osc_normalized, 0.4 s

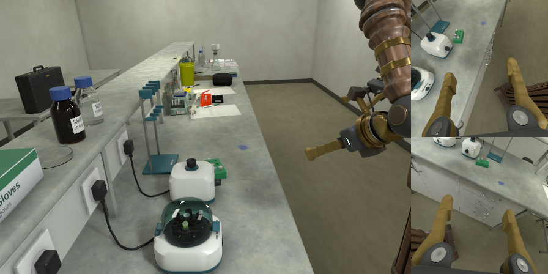R 375 -50 206, 46 74 -49, 85 -52 2, 100. L 252 421 241, 75 -31 -59, -28 -95 14, 100. Camera 2 1026 533, 69 -61 -40, -68 -74 -5

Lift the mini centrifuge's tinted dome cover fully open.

[0.000, 0.004, -0.056, 0.000, 0.000, 0.000, -1.00, -0.005, 0.002, -0.058, 0.000, 0.000, 0.000, -1.00]
